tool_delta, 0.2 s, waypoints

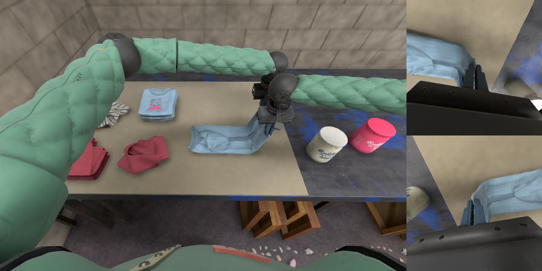R 254 546 442, 6 100 0, -100 6 0, 4. L 260 546 575, 6 100 1, 100 -6 -1, 5. Base. Head 0 52. Camera 1517, 0 79 61, 100 0 0

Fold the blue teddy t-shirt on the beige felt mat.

R499563465501500500502 L501437465499499500502 B500500500
